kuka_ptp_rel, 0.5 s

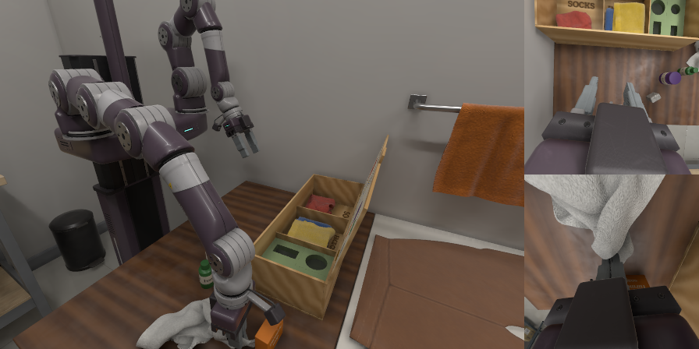R joints 9 97 -7 47 0 43 162, 582 -274 18, 0 0 -100, -15 99 0, 6. L joints -6 -19 65 123 2 -20 -2, 345 159 252, 50 -5 -86, -10 -99 -1, 49. Torso joints 846. Base. Camera 792 -530 532, -46 79 -41, 87 50 -1

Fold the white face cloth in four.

R: PTP_REL {A1 0.94, A2 -14.41, A3 3.64, A4 15.92, A5 0.36, A6 -6.00, A7 -3.63}
R: GRIP(4.0)
L: PTP_REL {A1 -0.01, A2 -0.14, A3 0.05, A4 0.19, A5 0.02, A6 -0.14, A7 0.00}
